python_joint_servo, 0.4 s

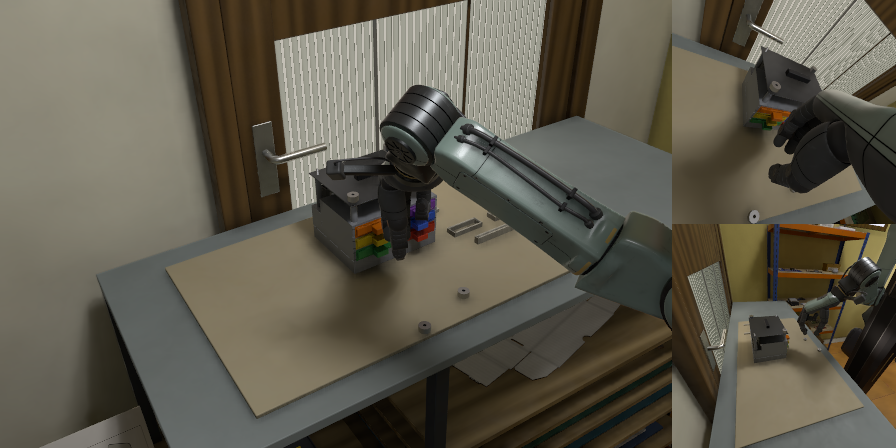R joints -43 -4 121 -32 -96 53, 443 204 133, 0 0 -100, 95 -33 0, 26, tips 19 34 149, 31 78 150, 8 79 150, -13 48 79. Torso joints 828. Base. Camera -287 491 654, 82 -22 -53, -29 -95 -6
arm.servo_j([-0.752, -0.071, 2.106, -0.560, -1.680, 0.920])
arm.gripper.move(0.026)
arm.move_thumb(0.019, 0.034, 0.149)
arm.move_index(0.031, 0.078, 0.150)
arm.move_middle(0.008, 0.079, 0.150)
arm.move_ring(-0.013, 0.048, 0.079)
torso.move(0.828)
base.move(0.000, 0.000, 0.000)

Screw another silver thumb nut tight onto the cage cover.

arm.servo_j([-0.895, -0.211, 2.016, -0.629, -1.625, 1.258])
arm.gripper.move(0.025)
arm.move_index(0.031, 0.077, 0.150)
